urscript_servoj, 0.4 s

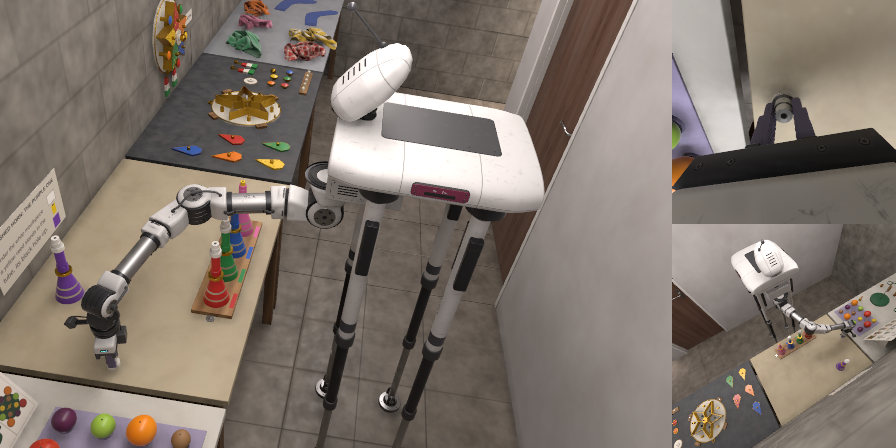R joints -6 89 -102 68 -87 79 -123, 725 401 35, 0 0 -100, 29 -96 0, 23. Torso joints 664. Base. Camera 197 1242 1301, 0 -77 -63, -99 -10 12
servoj([-0.1042, 1.5476, -1.7789, 1.1914, -1.5162, 1.3724, -2.1405])
rq_move(201)
set_torso([0.664])
set_base([0.000, 0.000, 0.0000])

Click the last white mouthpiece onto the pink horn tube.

servoj([0.0678, 1.6251, -1.7532, 1.4391, -1.4966, 1.4004, -2.0555])
rq_move(255)
set_base([0.000, 0.000, -0.0002])
